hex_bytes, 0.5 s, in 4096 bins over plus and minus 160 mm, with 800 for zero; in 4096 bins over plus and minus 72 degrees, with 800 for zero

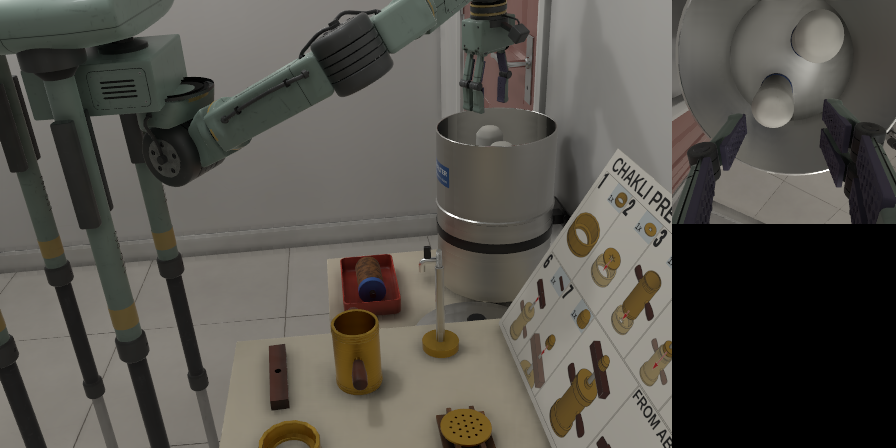R 253 379 1232, 1 100 0, -83 1 -56, 62. Base. Camera 744, -4 45 89, 100 8 0

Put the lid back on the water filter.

B4FCCF79C86F8966F57AF800800800
